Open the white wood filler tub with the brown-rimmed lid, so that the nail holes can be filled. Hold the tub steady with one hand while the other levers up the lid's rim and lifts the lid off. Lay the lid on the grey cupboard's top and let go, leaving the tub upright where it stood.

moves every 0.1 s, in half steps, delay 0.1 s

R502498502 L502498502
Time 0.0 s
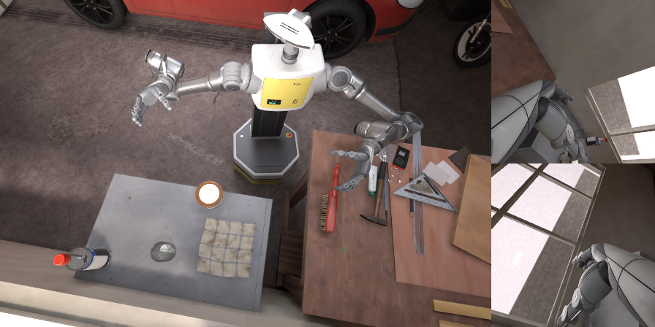C568 R426667366533483407408515464104t509490633i525612635m507613635r489613631e409748455 L585677319402491482486469594104t509510633i525388635m507387635r489387631e693724392

R502496502 L502496502
R501488504e500490500 L501490504e500492500
R501478504e500482500 L501480504e500482500
R503470504e502474500 L503470504e500474500
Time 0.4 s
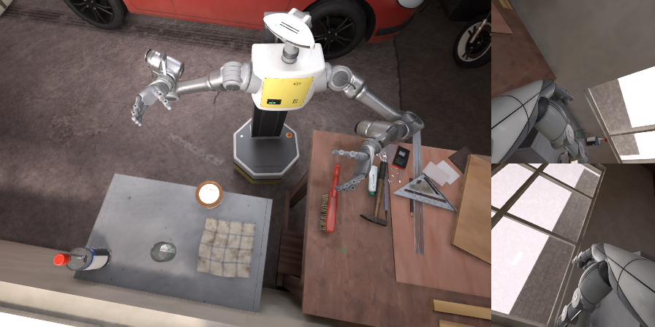C568 R426665366533483407408515464104t509490633i525612635m507613635r489613631e408745455 L585675319402491482486469594104t509510633i525388635m507387635r489387631e693722392

R502464502e500466500 L502464502e500466500
R500456502e498456498 L502456502e500458498
R501448504e493448495 L500448502e499452496
R503448504e495450495 L500448502e499452496
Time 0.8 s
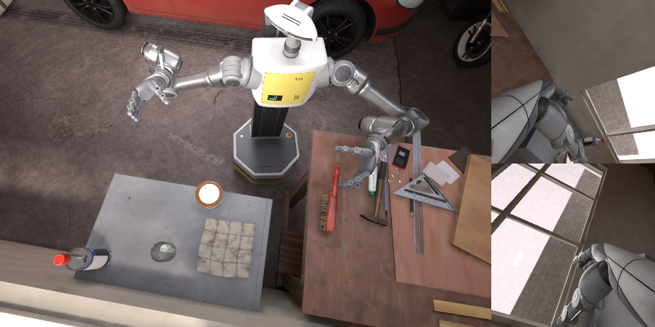C568 R426656366533483407408515464104t509490633i525612635m507613635r489613631e408736454 L586666319402491482486469594104t509510633i525388635m507387635r489387631e693713391

R502452502e498454498 L503452504e500456498
R502456502e500458500 L503456504e500458500
R503456504e500458500 L501458504e500460500
R501456504e500458500 L500456502e500458498
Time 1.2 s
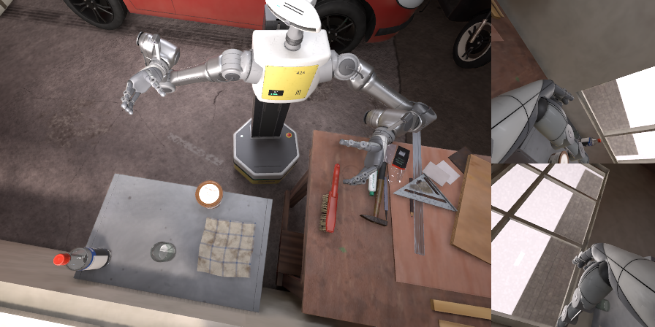C568 R427646366533483407408515464104t509490633i525612635m507613635r489613631e407726454 L586656319402491482486469594104t509510633i525388635m507387635r489387631e693703391

R501458504e500460500 L502458502e500460500
R502458502e500460500 L502458502e500460500
R502456502e500456498 L501456504e500458498
R503456504e500458500 L501458504e500460498
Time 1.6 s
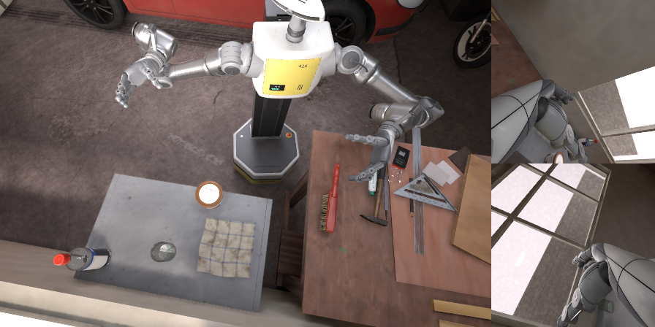C568 R427637366533483407408515464104t509490633i525612635m507613635r489613631e407717454 L585647319402491482486469594104t509510633i525388635m507387635r489387631e693694391

R501460504e502462500 L503460504e500462500
R501458504e500460500 L503458504e500460500
R503458504e500460498 L502458502e500460498
R503456504e500458498 L500458502e500460498
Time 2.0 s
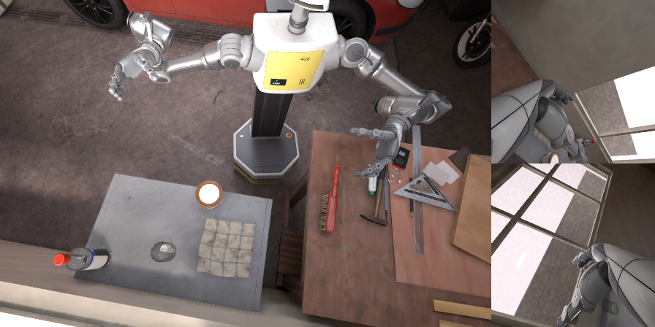C568 R427628366533483407408515464104t509490633i525612635m507613635r489613631e407708454 L586638319402491482486469594104t509510633i525388635m507387635r489387631e693685391

R502456502e500458500 L500456502e500460498
R500456502e500458500 L503456504e500460500
R501458504e500460500 L503458504e500460500
R503460504e500462500 L503460504e500462500
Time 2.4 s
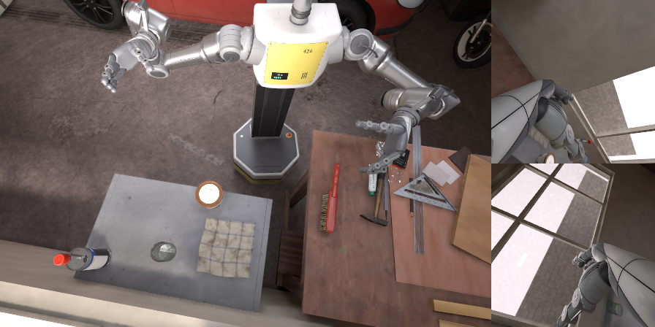C568 R426619366533483407408515464104t509490633i525612635m507613635r489613631e408699454 L586629319402491482486469594104t509510633i525388635m507387635r489387631e693676391

R503458504e500460500 L501460504e500462498
R503456504e500458498 L500456502e500458498
R500456502e500458498 L502456502e500458500
R500458502e500460500 L503458504e500460500
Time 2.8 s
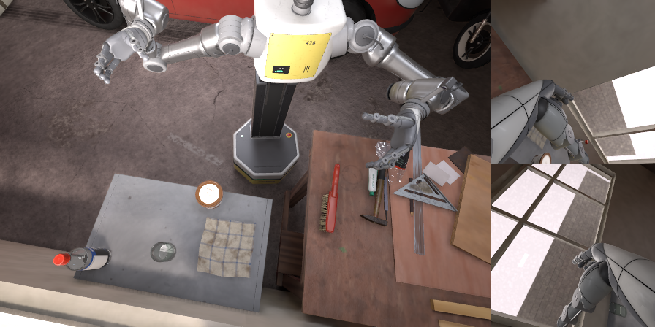C568 R426610366533483407408515464104t509490633i525612635m507613635r489613631e408690454 L585620319402491482486469594104t509510633i525388635m507387635r489387631e693667391

R503460504e502462502 L503462504e500464500
R503466504e507470503 L501468504e498468502
R503476504e507480503 L503476504e500476500
R503486504 L503486504e500488500
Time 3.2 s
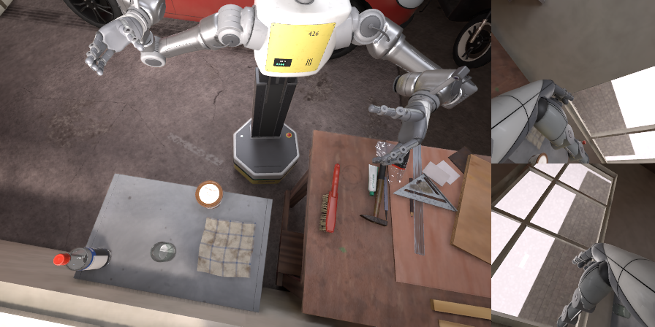C568 R426603366533483407408515464104t509490633i525612635m507613635r489613631e408684455 L585614319402491482486469594104t509510633i525388635m507387635r489387631e693661391

Le500496498
R500496502
hold
hold
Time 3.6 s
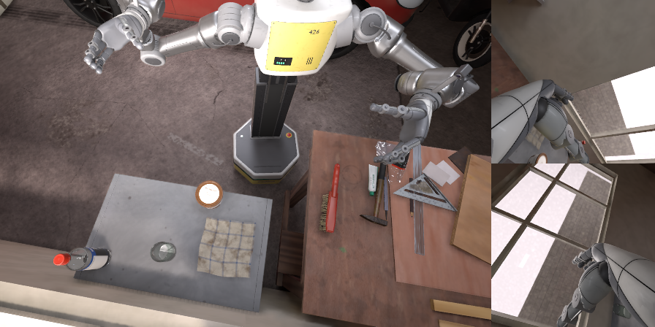C568 R426603366533483407408515464104t509490633i525612635m507613635r489613631e408683455 L586613319402491482486469594104t509510633i525388635m507387635r489387631e693660392

hold
Rt500499500i500502500
Rt499493498i500510496m500505498r500502499
Rt498483492i500519489m500511493r500509495
Rt497476485i500523483m500520486r500518488
Rt498480486i500519483m500525480r500524482
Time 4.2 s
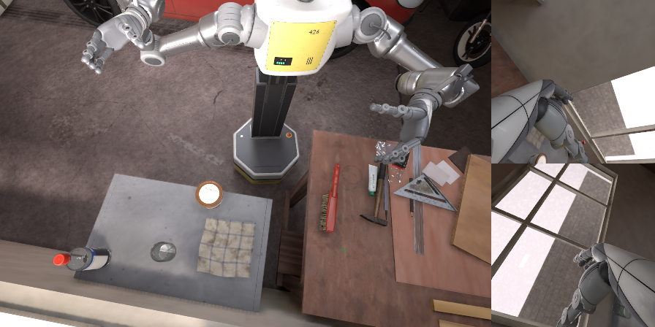C568 R426603366533483407408515464104t508482630i525622631m507618633r489616630e408683455 L586613319402491482486469594104t509510633i525388635m507387635r489387631e693660392

Rt499488490i500510489m500517485r500517486
Ri500506493m500509491
Rt500498498r500505494
Rt500499499m500501499r500504496
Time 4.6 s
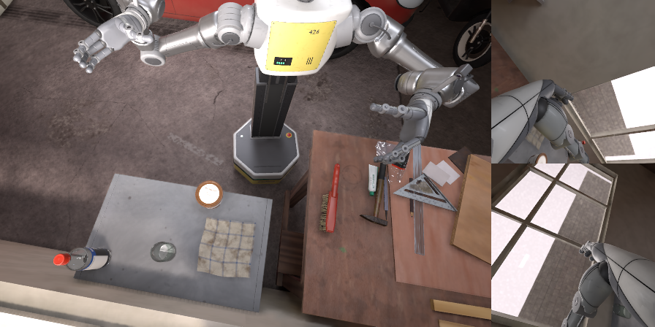C568 R426603366533483407408515464104t506461615i525641613m507642613r488640612e408683455 L586613319402491482486469594104t509510633i525388635m507387635r489387631e693660392

Lt500501500i500499500
Lt499507498i500491496m500495498r500498499
Lt498517492i500482490m500490493r500491495
Lt497524485i500475483m500476483r500482488
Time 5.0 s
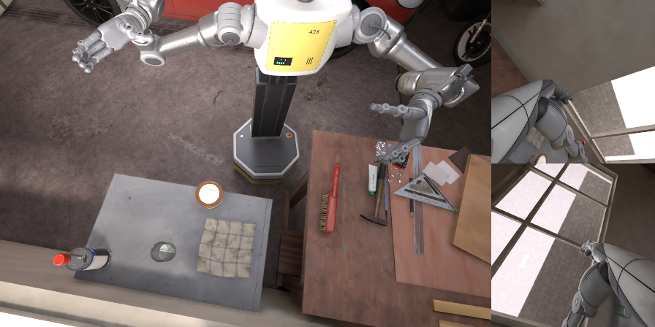C568 R426603366533483407408515464104t506461615i525642612m507643612r488643608e408683455 L586613319402491482486469594104t508514632i525384634m507384634r489385631e693660392

Lt498520486i500477480m500476482r500476482
Lt499512491m500485488r500484486
Lt500505495i500494492m500493493
Lm500497496r500494494
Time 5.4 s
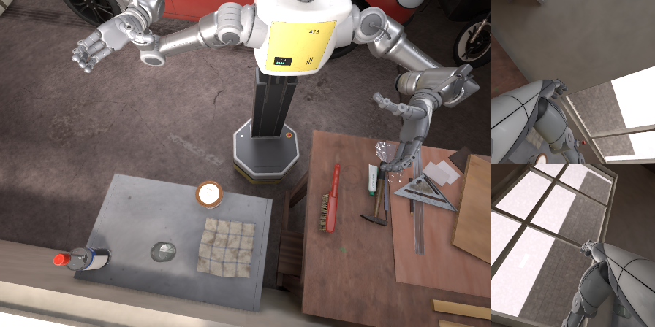C568 R426603366533483407408515464104t506461615i525642612m507643612r488643608e408683455 L586613319402491482486469594104t506538617i525359613m507360615r489362613e693660392

Li500499499
R506504499501498504500t500501501i500497503m500497503r500497503 L492504500t500498501i500503503m500504504r500503504
R516518487504496509500t501505504i500493507m500493507r500493507 L474514495498504498500t501494504i500507507m500508509r500509509
R527536470507494515500t501508507i500491509m500491509r500490509 L452526487497508496500t500493507i500510509m500511510r500512511
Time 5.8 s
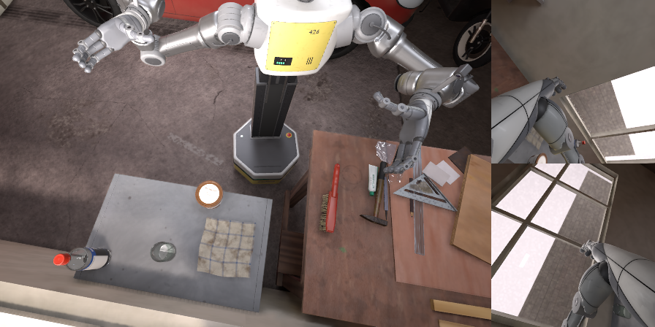C568 R427604365534484407408513463104t506461615i525641613m507641614r488641610e409684455 L584614319402491483486469594104t506537616i525360614m507360615r489360612e691662389

R536554456509492525500t501511509i500490509m500490509r500490509 L431540481497510495500i500511509m500506504r500506504
R543566448512490530500t500505505i500499500m500500499r500495504 L416550478496510493500t500497504i500505504m500505504r500505504
R545568448515488532500t499510505i500493503m500496501r500496503 L412554477494512493500t500495503m500501501e436538446
R545568452515488532500t500499500i500497503m500497503 L412554481494514493500t500495503i500501500m500502501r500502502e439532453
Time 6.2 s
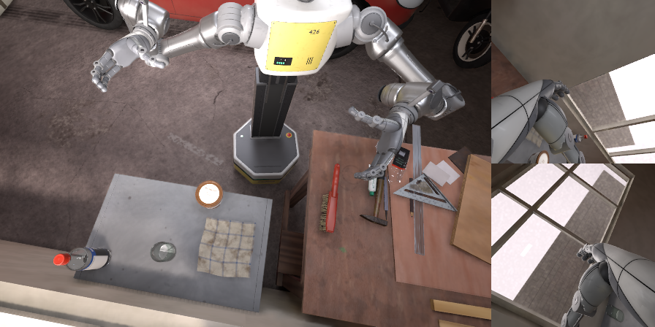C568 R436617355542498409409499458104t507472624i525632621m507633621r489631619e411687456 L568623314401495490492472596104t506530623i525370623m507369623r489370620e679670378

R546568456513488532500t500501501i500498503m500497504 L417556482494512493500t500501500i500500501m500501501e441530459
R544568456513488532500t499500501i500502499m500501500 L419560482494512493500t500499501i500501502m500502502e441528463
R542568457515488532500t499509504i500495501m500498500 L421562481496514491500t499497502i500502501m500502501e442526467
R540570457515488532500t500499499i500499501m500498501 L423564481496514491500t500501500i500502501m500501501e443522469
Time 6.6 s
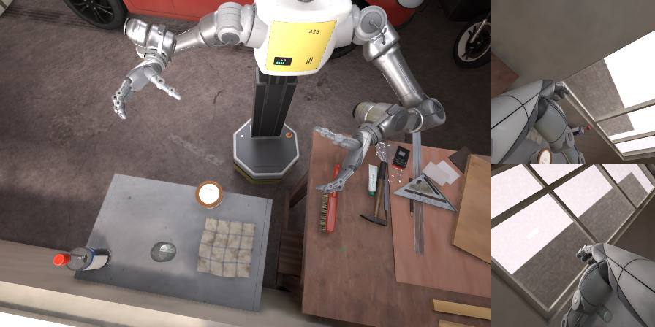C568 R444631345547515413414485451104t507474626i525630624m507630624r489629621e411687456 L551635310400500499499476597104t507528625i525370624m507371625r489371621e669674371

R539570459515488532500t499499499i500499501m500499501 L425566481494514491500t499501499i500502501e447516472
R539568461515488532500t499505502i500496502m500497501 L427570482494516491500t500500499i500505505m500506505r500506504
R538568464515488532500t500498499i500501500m500500501 L429570484494516491500i500502502m500503502r500503502
R536568464515488532500i500502500 L432574485494516489500t500501499i500498498m500499498r500498499
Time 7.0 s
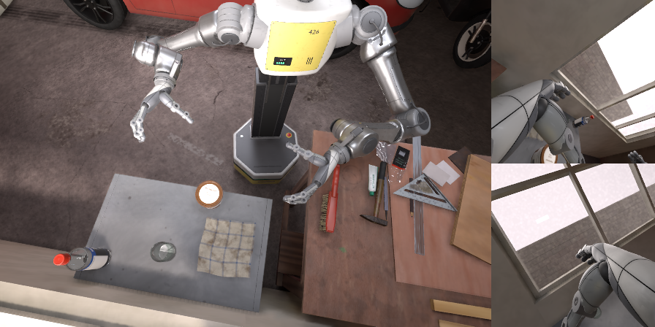C568 R453649335549538421426470440104t507478628i525625626m507627625r489629621e408682453 L532652306401508513511480597104t507525626i525375628m507375628r489374624e655679364

R534568467515490532500m500501500 L434576487494516489500m500496497r500496497
R532568469513490532500 L436578486494518489500
R531568471513488532500 L440582486494518489500e459468468
R531568473515488534500 L442584487491518487500e456454462
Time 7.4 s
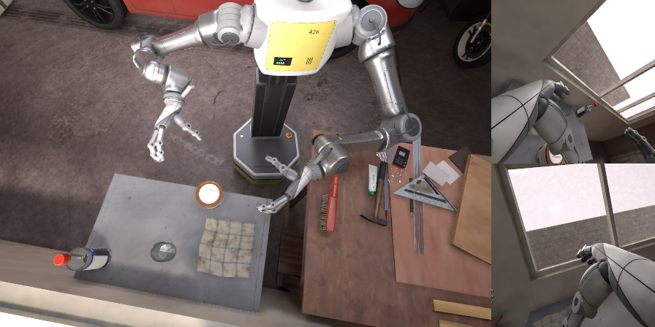C568 R460665327544556430440460431104t507474626i525628625m507628625r489629621e405677446 L516669303405516526523484596104t507526626i525372625m507372625r489371621e645675357

R529568474515488534500 L445584491491520487500
R528568476515488532500 L449586492494518489500
R526568478515488532500 L457588490496510491500
R525568481513488532500 L460592494497504495500
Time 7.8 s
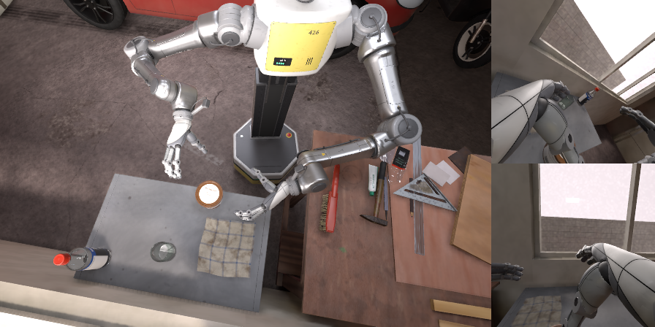C568 R465682321534573440457456421104t507474626i525628625m507628625r489629621e403672436 L504689302411525538536486592104t507526626i525372625m507372625r489371621e633665350

R523568483513488532500 L461596500
R523570485515490532500 L464598503
R522570487515490532500 L468598504
R520570490513488532500 L471598506
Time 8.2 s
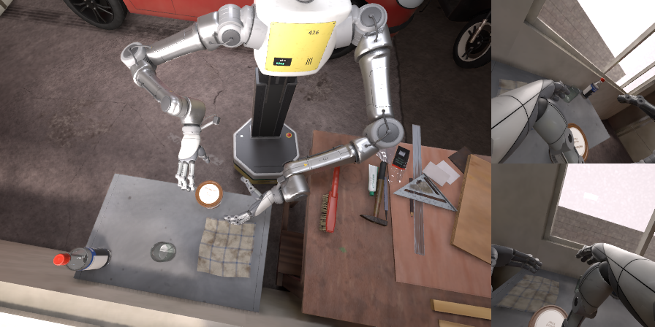C568 R469698317519585451474456414104t507474626i525628625m507628625r489629621e404673425 L495711301412527539537487592104t507526626i525372625m507372625r489371621e620672350

R518570490513488532500 L471600508
R517562492512490528500 L476590511
R514548497510492520500 L482570510
R510530500507494513500 L489544508
